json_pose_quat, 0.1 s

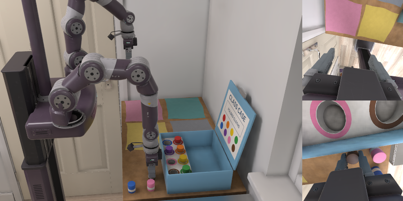R 385 -200 40, 0 0 -100, 1 -100 0, 32. L 313 306 376, 0 0 -100, 0 -100 0, 94. Base. Camera 301 -1269 1009, 7 87 -49, 100 -9 -1
{"right": {"position": [0.385, -0.200, 0.040], "rotation": [0.000, -1.000, -0.004, 0.000], "gripper": 0.032}, "left": {"position": [0.313, 0.306, 0.376], "rotation": [0.000, 1.000, 0.000, -0.001], "gripper": 0.094}, "base": [0.000, 0.000, 0.000]}

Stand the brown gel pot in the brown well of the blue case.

{"right": {"position": [0.385, -0.200, 0.063], "gripper": 0.023}, "left": {"position": [0.313, 0.306, 0.377]}}
